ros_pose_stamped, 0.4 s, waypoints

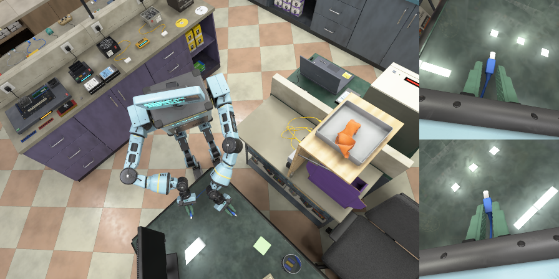R 591 -177 83, 66 -11 -74, -17 -99 -1, 12. L 663 66 16, 58 34 -74, 51 -86 0, 24. Base. Camera 1005 53 1677, -47 2 -88, 32 94 -14
right_pose: {position: {x: 0.5905, y: -0.1768, z: 0.0828}, orientation: {x: 0.931, y: -0.081, z: 0.356, w: 0.027}}
right_gripper: {position: 0.0120}
left_pose: {position: {x: 0.6626, y: 0.0659, z: 0.0157}, orientation: {x: -0.899, y: -0.249, z: -0.347, w: 0.094}}
left_gripper: {position: 0.0236}
base: {forward: 0.0000, left: 0.0000, turn_left: 0.000}

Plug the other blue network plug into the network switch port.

right_pose: {position: {x: 0.5897, y: -0.1762, z: 0.0857}, orientation: {x: 0.931, y: -0.079, z: 0.356, w: 0.026}}
right_gripper: {position: 0.0000}
left_pose: {position: {x: 0.6626, y: 0.0660, z: 0.0187}, orientation: {x: -0.899, y: -0.249, z: -0.348, w: 0.093}}
left_gripper: {position: 0.0000}
